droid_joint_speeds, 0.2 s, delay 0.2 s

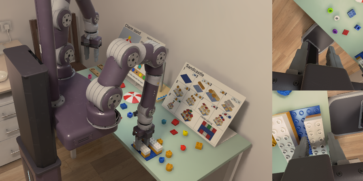R joints -7 31 62 94 3 -7 93, 298 -161 47, -1 -1 -100, -100 -2 1, 41. L joints 24 2 7 141 0 30 11, 275 283 325, 1 0 -100, 57 -82 0, 41. Torso joints 809. Base. Camera -396 -916 1057, 53 64 -56, 80 -60 7

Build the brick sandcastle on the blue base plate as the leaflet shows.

[0.04, 0.12, -0.69, 0.45, 0.14, 0.13, -1.27, 0.52, -0.01, 0.00, 0.03, -0.02, 0.00, 0.00, 0.01, 0.56, 0.001, 0.000, 0.000, 0.00]
